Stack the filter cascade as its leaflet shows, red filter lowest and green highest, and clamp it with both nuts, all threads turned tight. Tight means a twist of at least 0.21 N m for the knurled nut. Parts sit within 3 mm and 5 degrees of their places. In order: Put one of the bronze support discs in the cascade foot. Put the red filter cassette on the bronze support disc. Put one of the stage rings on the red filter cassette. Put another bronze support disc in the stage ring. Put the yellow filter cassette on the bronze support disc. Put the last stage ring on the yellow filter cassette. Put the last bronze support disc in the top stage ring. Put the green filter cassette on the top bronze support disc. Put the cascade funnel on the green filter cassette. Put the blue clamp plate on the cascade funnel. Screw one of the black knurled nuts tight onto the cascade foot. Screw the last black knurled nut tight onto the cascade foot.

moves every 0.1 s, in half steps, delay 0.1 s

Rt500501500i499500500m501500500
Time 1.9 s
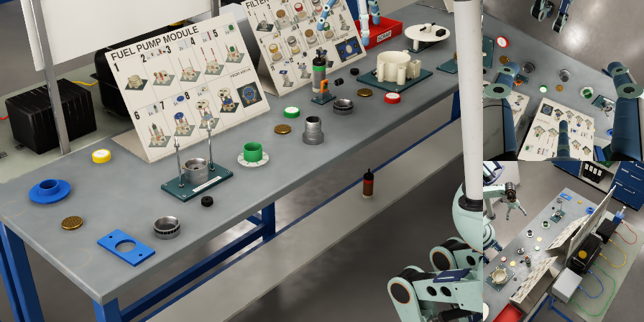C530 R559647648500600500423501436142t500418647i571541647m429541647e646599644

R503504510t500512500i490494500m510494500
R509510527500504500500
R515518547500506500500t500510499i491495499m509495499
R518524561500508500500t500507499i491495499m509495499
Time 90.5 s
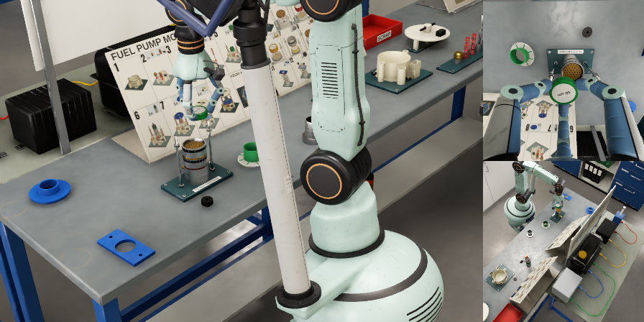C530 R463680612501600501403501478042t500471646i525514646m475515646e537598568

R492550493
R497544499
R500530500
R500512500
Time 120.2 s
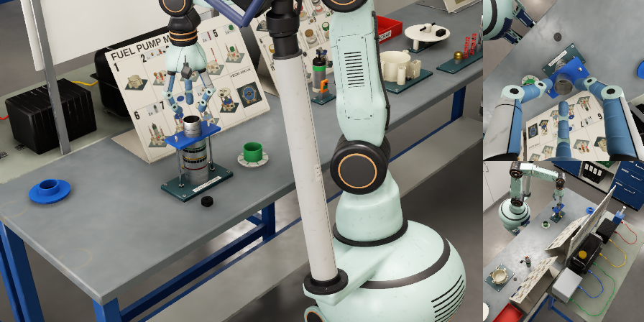C530 R463671605500600500410500543041t500471647i525514647m475514646e546598581

B492464500
B492463500
B492463500
B492463500
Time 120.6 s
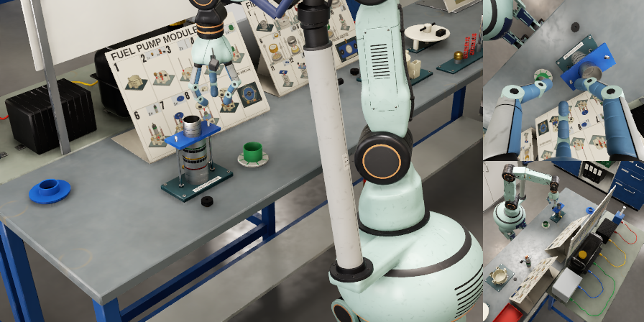C530 R477671614500600500410500543041t500471647i525514647m475514646e559598589

B492465500
B493467500
B493469500
B494471500
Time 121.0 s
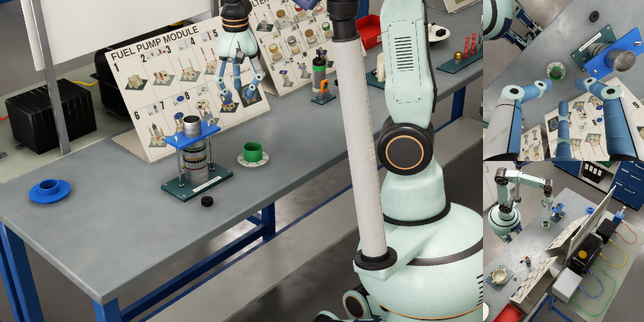C530 R490671622500600500410500543041t500471647i525514647m475514646e573598598

B494475500
B495479500
B496483500
B497487500
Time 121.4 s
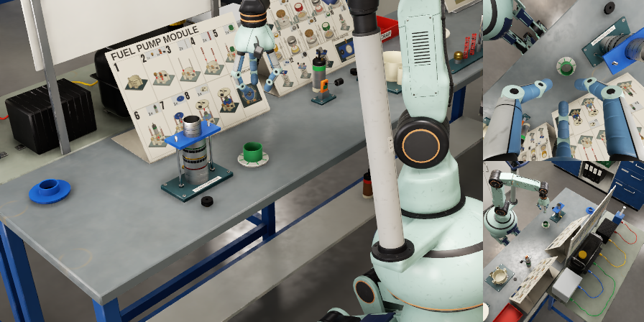C530 R499671627500600499410500543041t500471647i525514647m475514646e583598603

B498491500
hold
hold
hold
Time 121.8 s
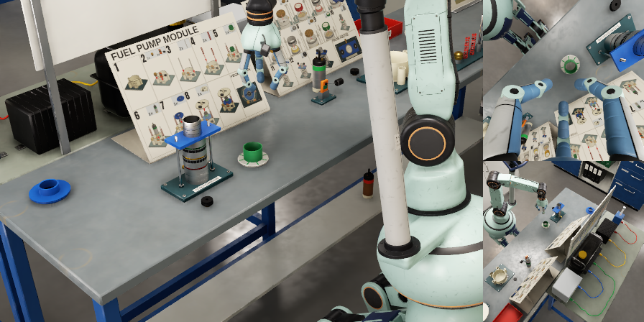C530 R503671629500600499410500543041t500471647i525514647m475514646e587598606

R488500484500494500500
R478500469500488500500
R466500455500478500500
R458500446500472500500
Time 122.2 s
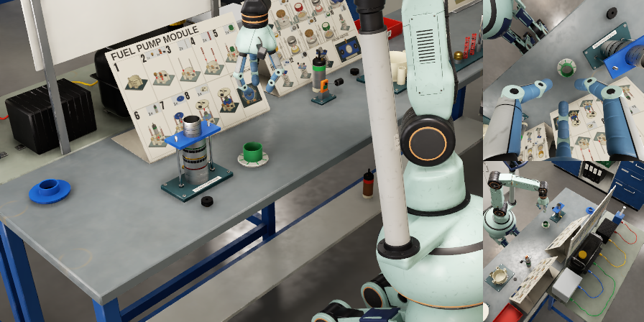C530 R499671624500600500407500537041t500471647i525514647m475514646e585599606

R457500444500468500500
R459500447498466501500
R461500451498466501500
R464500452498464501500
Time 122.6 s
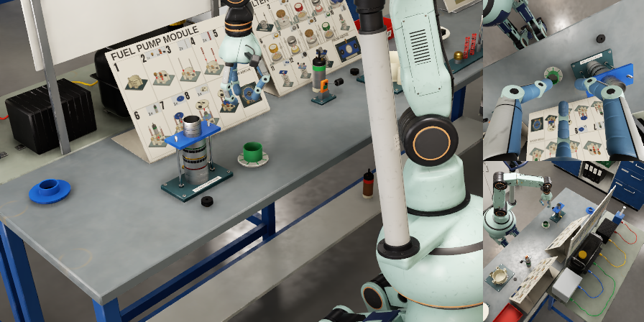C530 R489671612500600500401500512041t500471647i525514647m475514646e578600607

R467502457500466500500
R468506459500466500500
R468510459499466503500
R470512459499466503500
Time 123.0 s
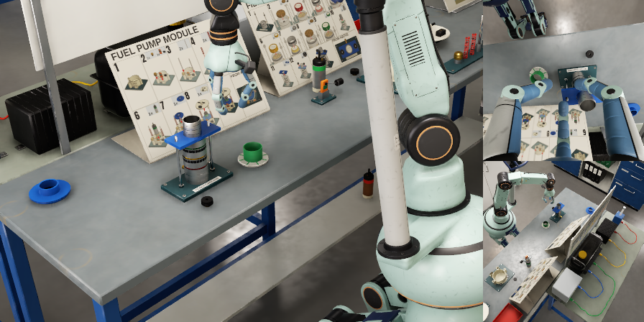C530 R482672602501600500401501486041t500471647i525514647m475514646e570602606

R471518461498466501500
R472522463500466500500
R473528465500464500500
R475532468500466500500
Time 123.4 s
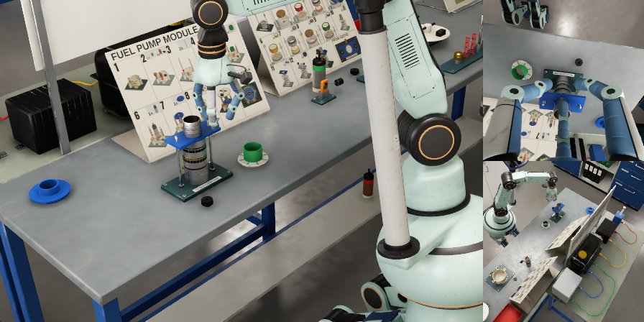C530 R476675595500600500407500463041t500471647i525514647m475514646e563603604

R477538472498468501500
R480544472498466501500
R483548478501466502500
R485554481501466502500
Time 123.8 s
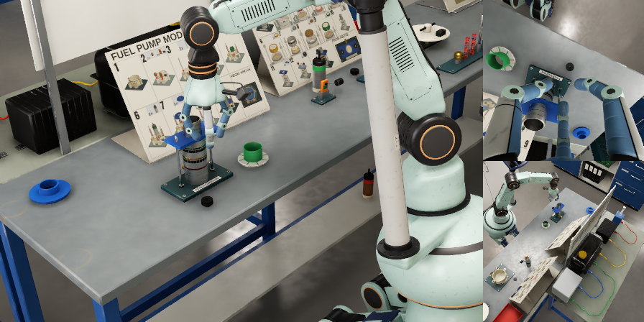C530 R471684588501600500420500440041t500471647i525514647m475514646e556606602

R487560482500466500500
R489562485500466500500
R492566491500468500500
R495564496498474501500
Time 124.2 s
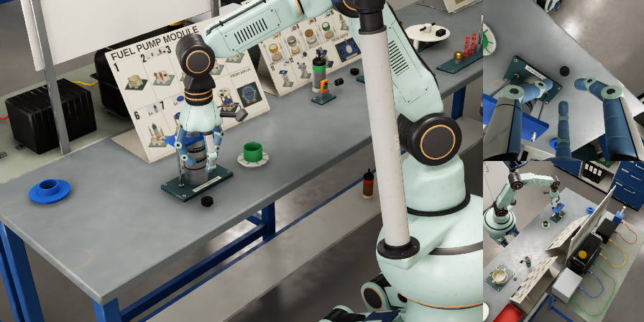C530 R468699584501600500441501420041t500471647i525514647m475514646e551609600

R498554497498480501500
R499536498501488502500
R500520500501494502500
hold
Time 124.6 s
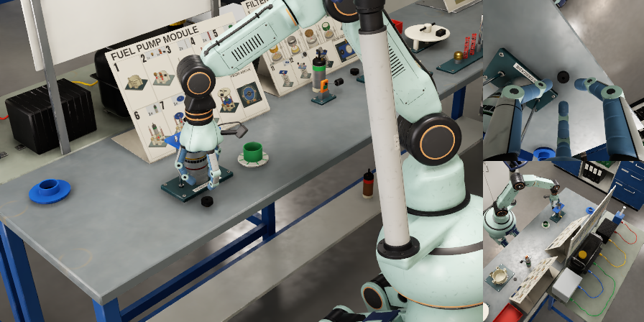C530 R467709583500600500452500412041t500471647i525514647m475514646e547611600

hold
hold
R500516500
R500536500
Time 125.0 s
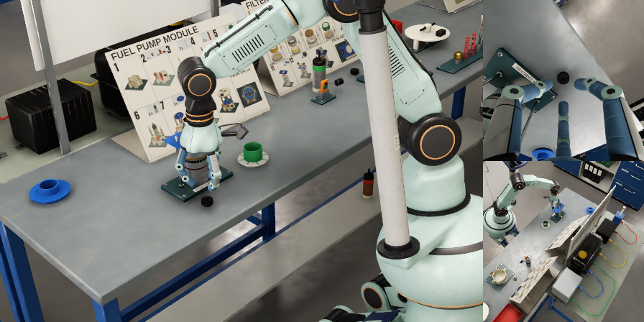C530 R468710583500600500452500412041t500471647i525514647m475514646e547611600

R498548501
R498550501
R501542502
R501530502
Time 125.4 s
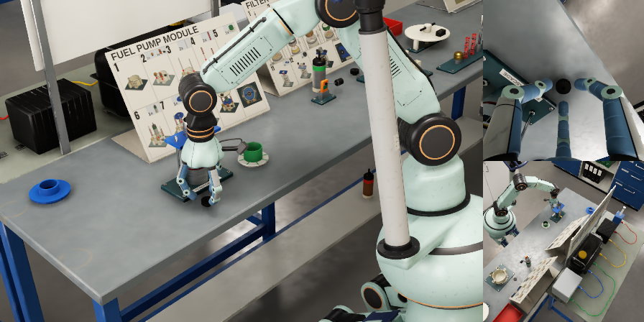C530 R467719584500600500452500412041t500471647i525514647m475514646e543613599

R500516500
hold
hold
hold
Rt500513500i490494500m510494500
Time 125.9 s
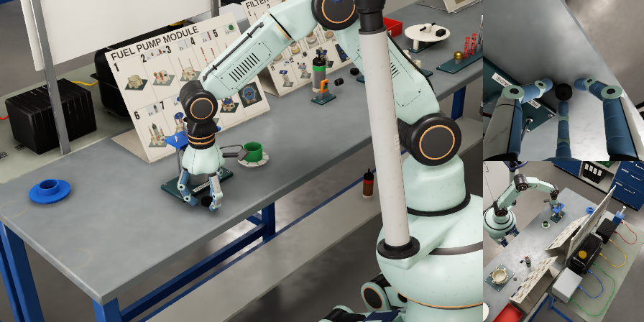C530 R467723584500600500452500412041t500471647i525514647m475514646e541614599

hold
Rt500504499i497498499m503498499
Rt500505497i493496497m507496497
Rt500510495i487493494m512493494
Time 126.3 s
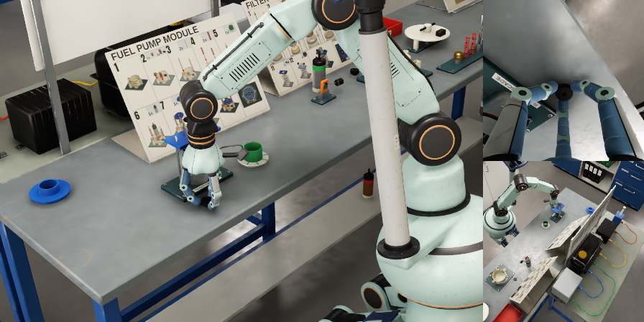C530 R467723584500600500452500412025t500481647i518510647m482510647e541614599

Rt500514494i482490491m517490491
R500488500m516491492
R500468500
R500444500m515492492
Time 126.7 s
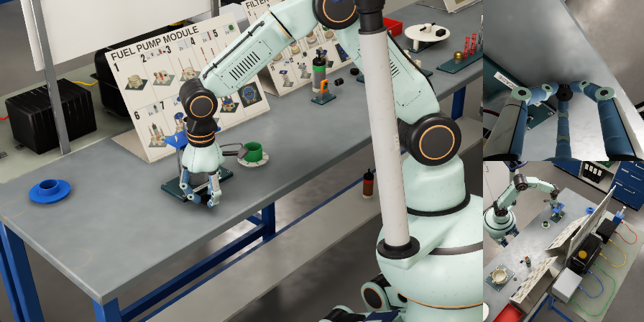C530 R467721584500600500452500412021t500483646i517510646m484509646e542614599

R503424501
R501408502
R500396504
R501392511
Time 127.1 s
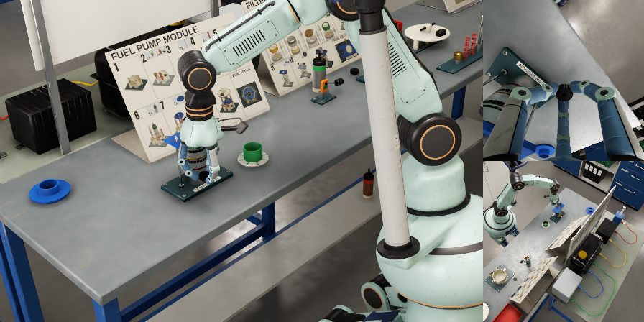C530 R468703584500600500452500412021t500483646i517510646m484509646e548610600

R503392517
R501396527
R502406540
R503426558
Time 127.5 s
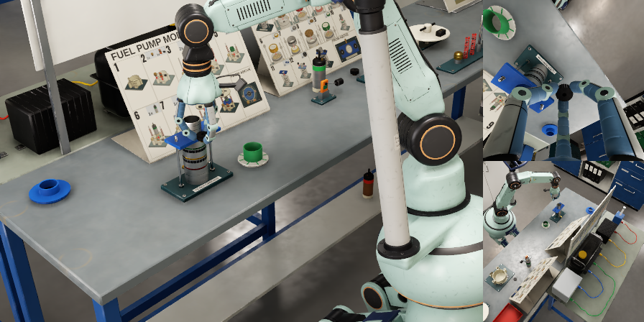C530 R468680589499600500452500412021t500483646i517510646m484509646e554607602

R505450575
R507478586
R505500594
R504520585
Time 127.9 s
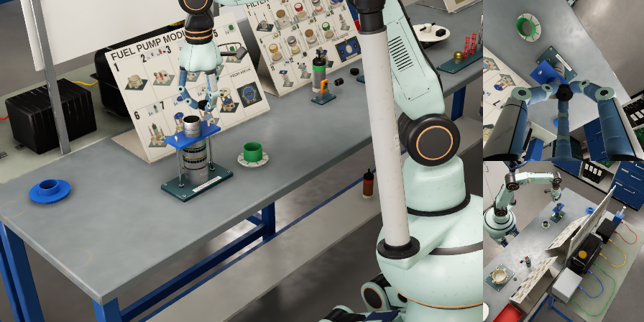C530 R469671606500600499452499412021t500483646i517510646m484509646e557606605

R504536560
R504544535
R501542513i483490491m515493493
R499530503
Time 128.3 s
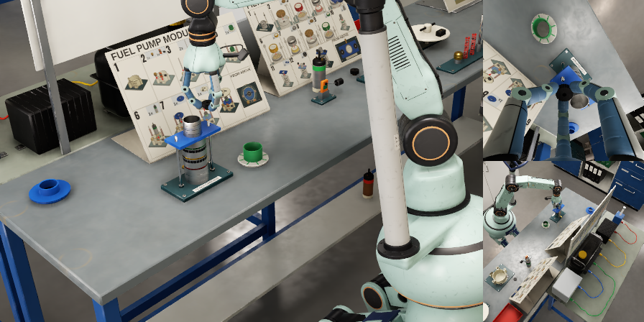C530 R470677617500600499452499412021t500483646i517510646m484509646e557606608

R499514498
hold
hold
hold
R499510503
